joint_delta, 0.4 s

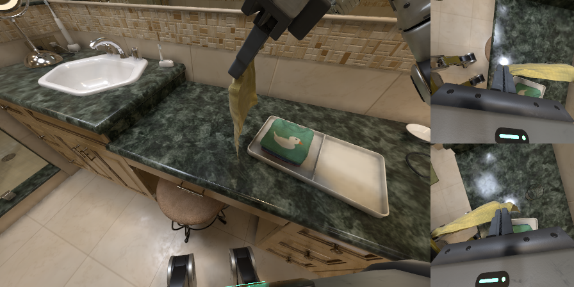R joints 94 36 -54 79 -87 101 -12, 533 -163 342, 26 40 -88, 84 -54 0, 2. L joints 136 -14 -98 71 -61 109 135, 362 -71 341, 26 39 -88, 84 -55 0, 2. Torso joints 321. Base. Head -6 48. Camera 118 -8 437, 67 -7 -74, -10 -99 0

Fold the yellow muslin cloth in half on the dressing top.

R454500486534478454511502 L480530464583494440534502 B500500500
